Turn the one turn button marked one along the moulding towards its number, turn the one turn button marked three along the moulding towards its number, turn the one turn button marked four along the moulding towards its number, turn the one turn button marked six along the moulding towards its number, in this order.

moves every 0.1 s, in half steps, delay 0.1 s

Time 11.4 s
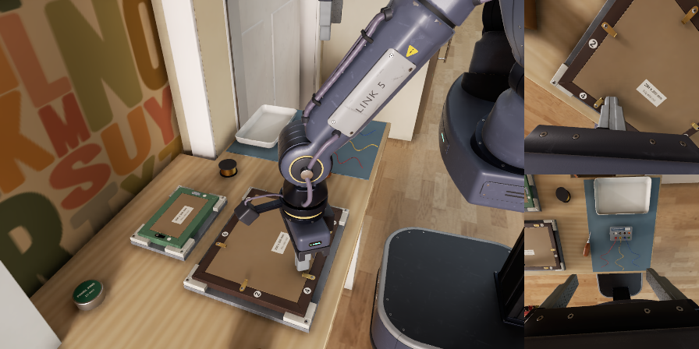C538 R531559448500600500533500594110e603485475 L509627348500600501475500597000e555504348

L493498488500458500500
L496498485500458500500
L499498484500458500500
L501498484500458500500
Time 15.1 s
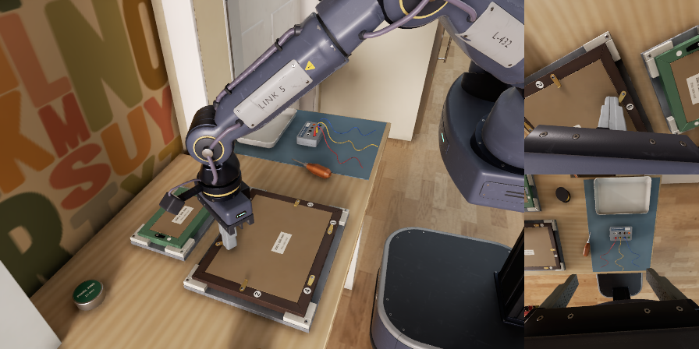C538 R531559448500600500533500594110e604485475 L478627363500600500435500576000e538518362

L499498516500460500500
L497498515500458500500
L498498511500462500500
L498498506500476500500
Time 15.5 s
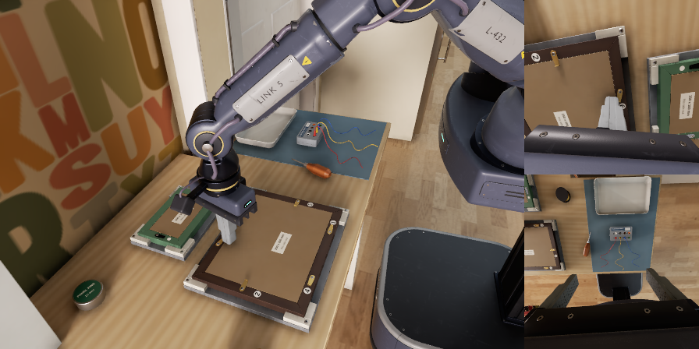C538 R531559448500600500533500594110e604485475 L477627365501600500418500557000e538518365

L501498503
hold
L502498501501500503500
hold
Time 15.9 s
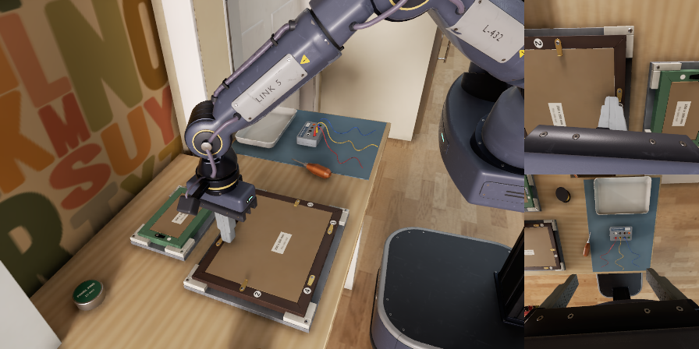C538 R531559448500600500533500594110e604485475 L477627366501600500412501548000e537518367

L502496501500500500500
hold
L502498501
L502496501500502500500
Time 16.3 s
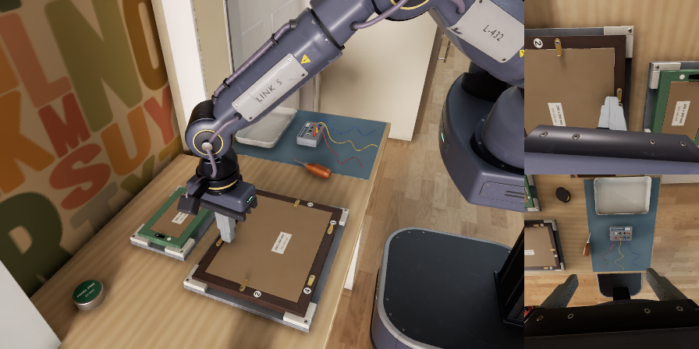C538 R531559448500600500533500594110e604485475 L477627366500600500412500548000e537518367

L506486499500516500500
L507474497499532502500
L509458497499540502500
L516444499500540500540
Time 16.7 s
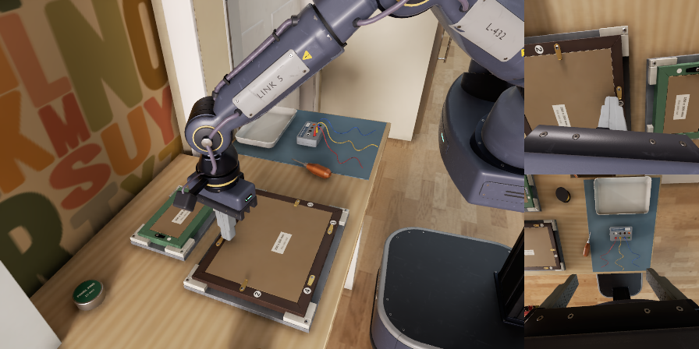C538 R531559448500600500533500594110e604485475 L477624366500600500418500557000e539517366

L532430495500540500540
L550422491500540500540
L567422488500542500540
L576432484501540498540
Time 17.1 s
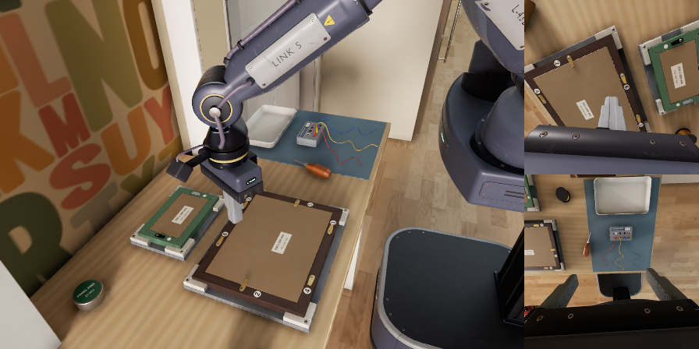C538 R531559448500600500533500594110e604485475 L483611365499600500438500579003e547506362

L585442483501540498540
L586448484500540500540
L588452485498540499540
L592454483498540499540
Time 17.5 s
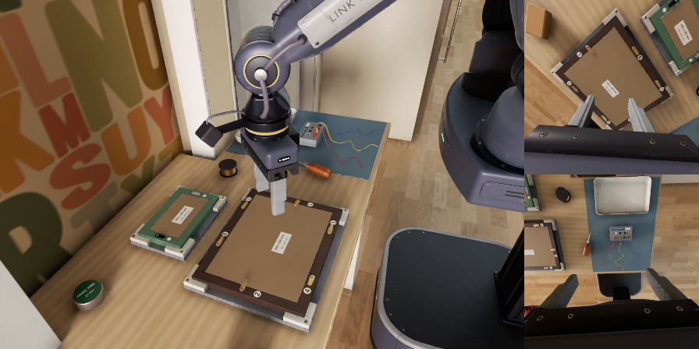C538 R531559448500600500533500594110e603485475 L501598361499600500467499594067e568491356

L595460482501540498535
L592464483501540498500
L581468485498540499500
L563476490498538499500
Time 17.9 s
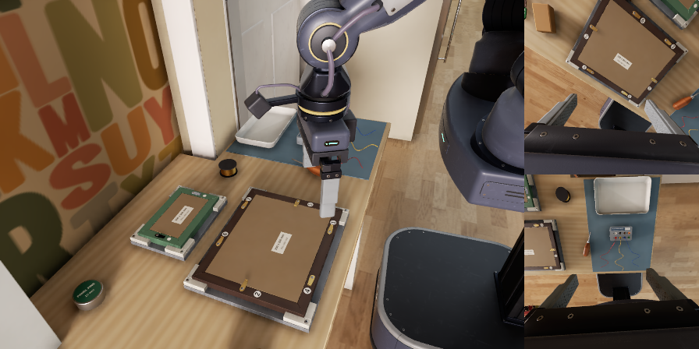C538 R531559448500600500533500594110e603485475 L518591357500600500492499600110e582486353

L538486494501524498500
hold
hold
hold
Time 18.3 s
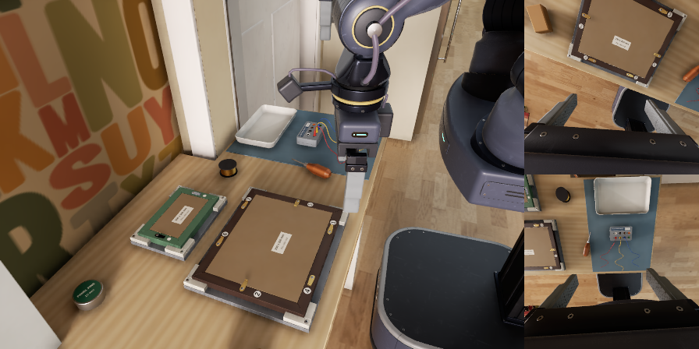C538 R531559448500600500533500594110e603485475 L526587356500600501510499599110e590483353

hold
hold
hold
hold
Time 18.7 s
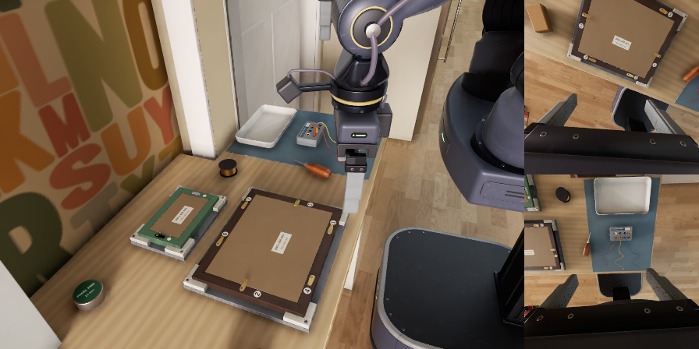C538 R531559448500600500533500594110e603485475 L526588356500600501510499600110e590483353

hold
hold
hold
hold
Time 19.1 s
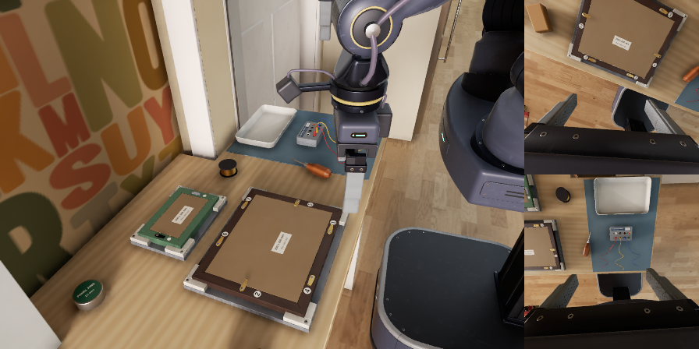C538 R531559448500600500533500594110e603485475 L526588356500600501510499600110e590483353

done
